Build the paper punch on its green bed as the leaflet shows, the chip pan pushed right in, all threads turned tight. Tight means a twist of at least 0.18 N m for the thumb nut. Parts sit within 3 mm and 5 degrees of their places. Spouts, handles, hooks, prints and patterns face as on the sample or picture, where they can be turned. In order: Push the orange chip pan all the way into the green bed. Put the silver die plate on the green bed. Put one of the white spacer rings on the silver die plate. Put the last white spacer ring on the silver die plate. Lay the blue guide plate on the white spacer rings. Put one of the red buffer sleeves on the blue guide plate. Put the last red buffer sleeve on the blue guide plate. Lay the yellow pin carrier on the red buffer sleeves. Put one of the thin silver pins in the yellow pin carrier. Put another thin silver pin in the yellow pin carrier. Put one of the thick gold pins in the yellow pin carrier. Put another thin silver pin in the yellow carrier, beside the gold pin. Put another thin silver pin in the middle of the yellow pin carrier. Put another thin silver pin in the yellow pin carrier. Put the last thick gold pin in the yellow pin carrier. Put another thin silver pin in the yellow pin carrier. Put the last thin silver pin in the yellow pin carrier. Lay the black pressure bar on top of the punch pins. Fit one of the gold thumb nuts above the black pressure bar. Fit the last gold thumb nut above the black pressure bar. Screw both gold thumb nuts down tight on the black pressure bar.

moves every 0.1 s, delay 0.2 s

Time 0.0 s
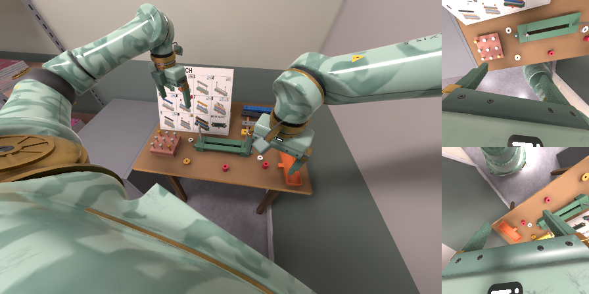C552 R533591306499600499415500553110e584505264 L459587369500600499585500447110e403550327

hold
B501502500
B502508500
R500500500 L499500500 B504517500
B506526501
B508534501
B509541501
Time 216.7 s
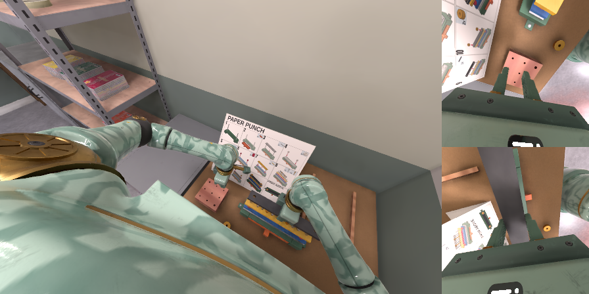C552 R559657289499600500448499415040e581613222 L505665324500600500463499407029e437586330

R500503500
hold
hold
hold
R500505500
R500511500499500500500
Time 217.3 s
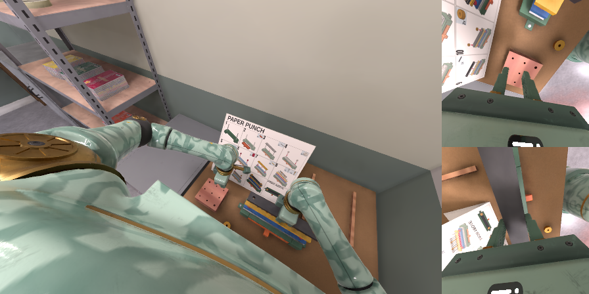C552 R559660289499600501448500415040e581613221 L505665324500600500463499407029e437586330

R500513499
R501509500
R501507499
R501506500
hold
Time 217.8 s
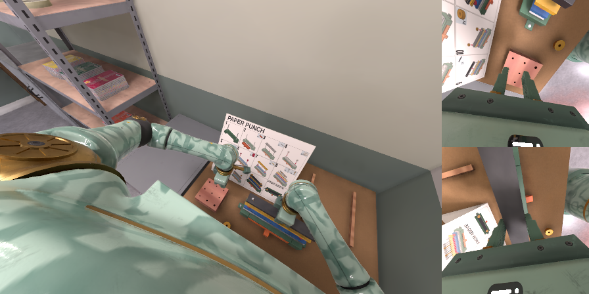C552 R559665289498600500448499415040e581613220 L505665324500600500463499407029e437586330

R501500500
hold
hold
R501501500500500499515
hold
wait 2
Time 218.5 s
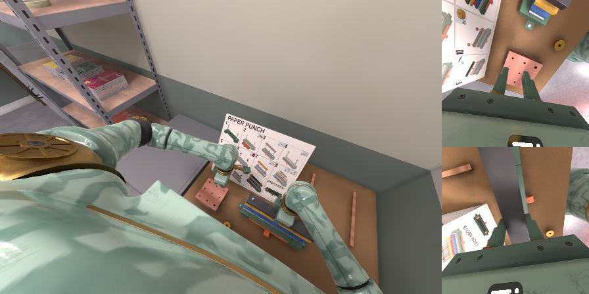C552 R559667290499600500448499415048e581614220 L505665324500600500463499407029e437586330

hold
hold
R503488498
R508477495500500500509
R523477488
R538484480e523494478
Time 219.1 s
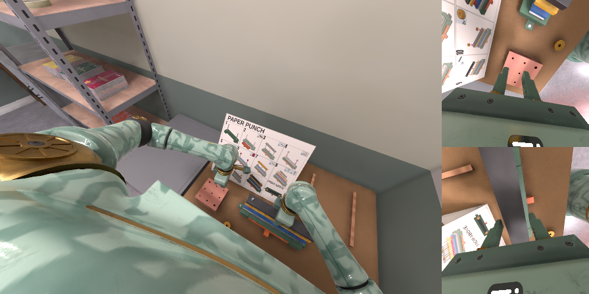C552 R559665289499600500448500415055e581613220 L505665324500600500463499407029e437586330

R548491474e526492471
R551494472e528489469
R551496473e527486470
R550498475e524486471
R549506478e518487476
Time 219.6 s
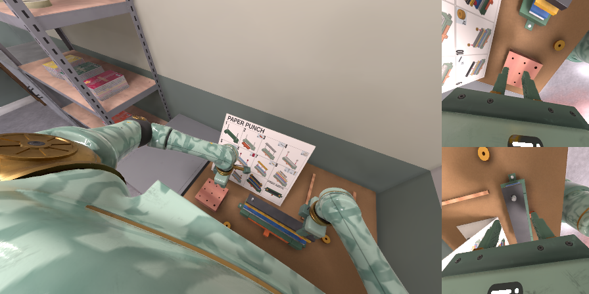C552 R578658279499600500448500415064e593610209 L505665324500600500463499407029e437586330

R549515482e512490481
R545528489e504496491
R537538497
R529546504
R523549508
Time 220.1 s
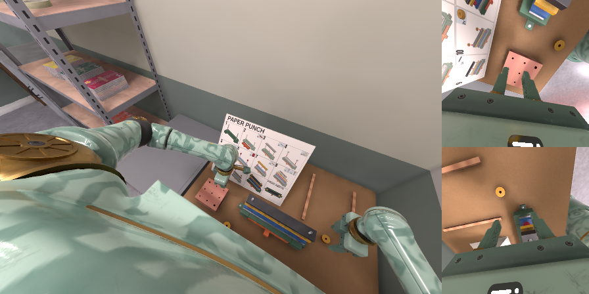C552 R604664270499600500448499415064e601605198 L505665324500600500463499407029e437586330

R519549509
R516547507
R509539505
R502530502
R499523501
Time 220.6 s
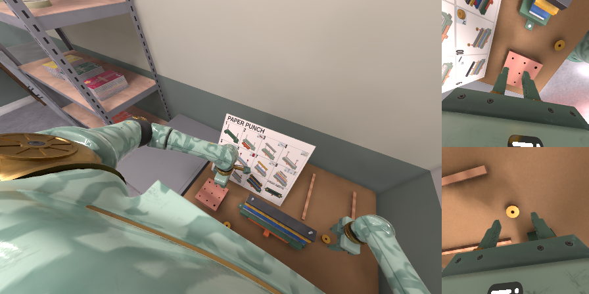C552 R616686272499600499448499415064e597607209 L505665324500600500463499407029e437586330

R499518501
R499511501
hold
hold
hold
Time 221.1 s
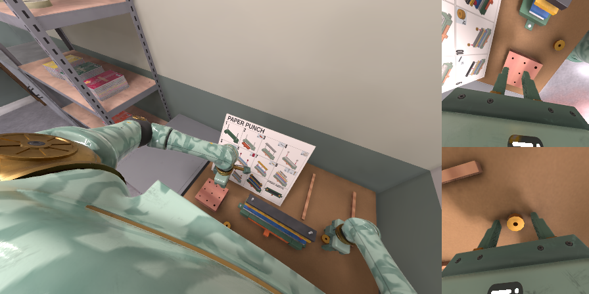C552 R618701273499600500448499415064e594608216 L505665324500600500463499407029e437586330

R499499500500500500462
hold
R500500500
hold
hold
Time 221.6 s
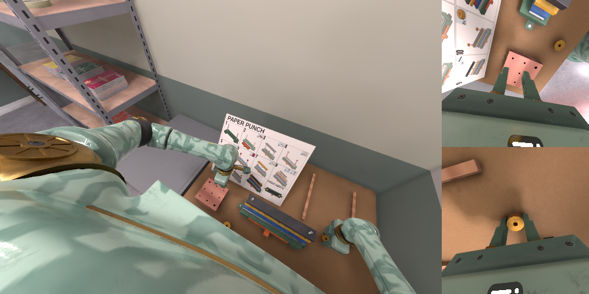C552 R617701273499600500448500415033e594608216 L505665324500600500463499407029e437586330

R500500499500500500492
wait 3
R500492500 L501506490500501500534
R501483499500501500500 L502513480500502500500
R505477497500504500500 L502520469500504500500
R508475495500507501500 L503524461500505500500
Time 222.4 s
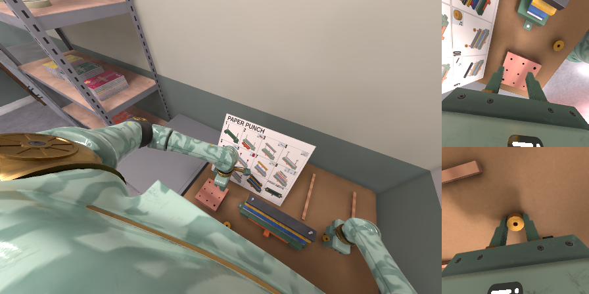C552 R618699273499600500448500415033e594608215 L505667321500600499462499408061e437586330

R510479493500509501500 L503527458500505500500
R511485494500510500500 L504528457500505500500
R509490494500509500500 L504529455500505500500
R506494496500506500500 L504528457500505499500
R503497497500503500500 L503528461500505499500
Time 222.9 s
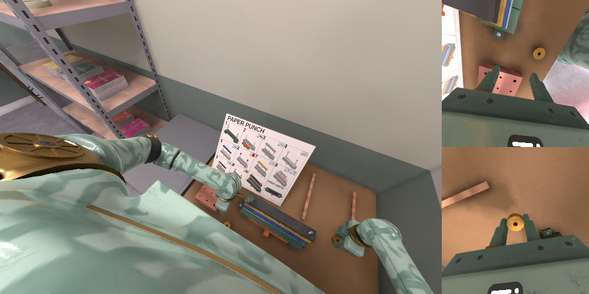C552 R622689270499600500436500423033e598607208 L507680301499600499454499411063e442596322

L502528468500505500500
R500499500 L501526482
L500524494
L500520500
L500516500
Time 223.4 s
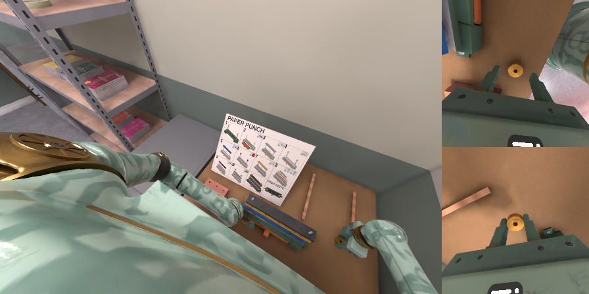C552 R623687269499600500433499426033e599606207 L508695286499600499448499415063e449606312

L499509500
L499503500
hold
hold
L500500500500501500462
hold
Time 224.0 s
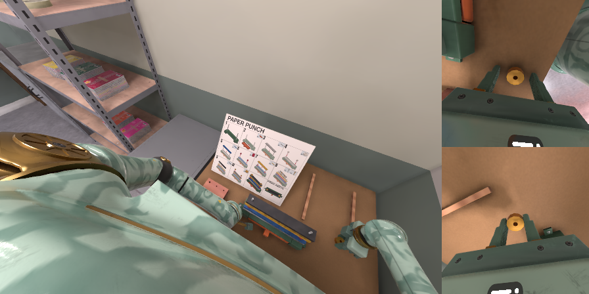C552 R624687269499600500433499426033e599606207 L508701285500600499448499415063e451608309

hold
hold
hold
L500499500501500500492
hold
hold
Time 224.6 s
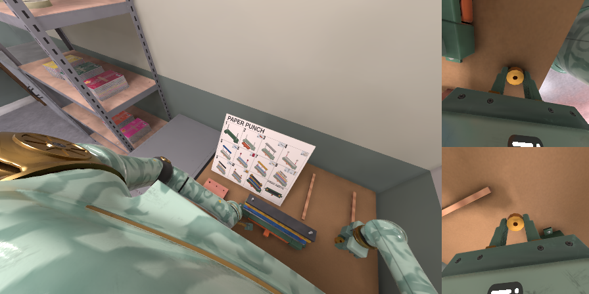C552 R623687269499600500433499426033e599606207 L508701286500600499447499415033e451608309

hold
R492491501500499500500 L500490500
R483480502500498500500 L501479502499499500500
R474470503499497500500 L503468509499496500500
R468464503499496500500 L505463516500493500500
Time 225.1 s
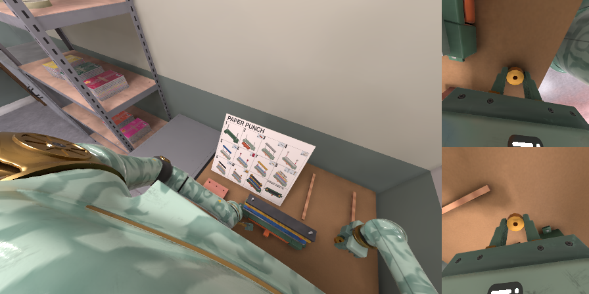C552 R622686269499600500434499425033e599606206 L508699285500600500447500415033e450608309

R465460504500495501500 L507463521500491500500e496485519
R464458504500495501500 L508466523500490500500e498485519
R465459504499495501500 L507475518500492500500
R463460505499495500500 L505483512500494500500
R462464505499495500500e498501508 L502491506
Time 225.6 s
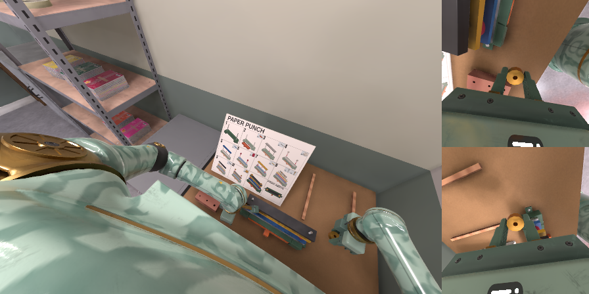C552 R605665271499600500440500420033e599606200 L511680295500600499460500409033e447601318

R460471505500495501500
R467483504500496501500
R475493503
R487498502
hold
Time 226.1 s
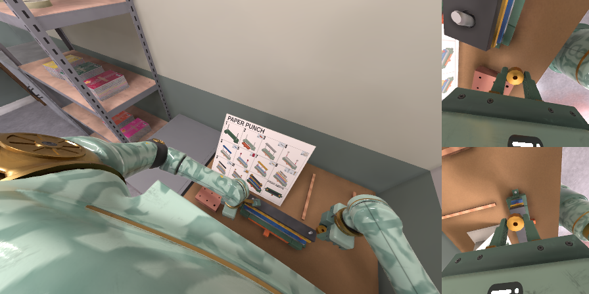C552 R587651274500600500447500415033e599606203 L512677297500600499463500407033e447599320

hold
hold
hold
R499506499500499500500
R498512499
R498513499
